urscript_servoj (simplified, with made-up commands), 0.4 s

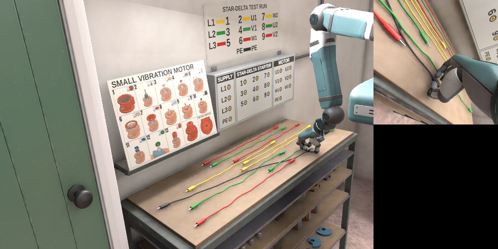R joints 24 72 127 -58 -24, 407 -151 872, -1 -26 -97, 100 -8 1, 6, tips 18 32 107, 18 63 107, 6 44 74. Torso joints 870. Camera -183 1025 1472, 72 -61 -33, -66 -74 -9
servoj([0.4106, 1.2522, 2.2117, -1.0183, -0.4166])
rq_move(240)
set_thumb([0.018, 0.032, 0.107])
set_index([0.018, 0.063, 0.107])
set_middle([0.006, 0.044, 0.074])
set_torso([0.870])

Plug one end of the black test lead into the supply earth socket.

servoj([0.4136, 1.2593, 2.2062, -1.0147, -0.4200])
rq_move(253)
set_thumb([0.018, 0.035, 0.107])
set_index([0.019, 0.056, 0.107])
set_middle([0.006, 0.044, 0.075])
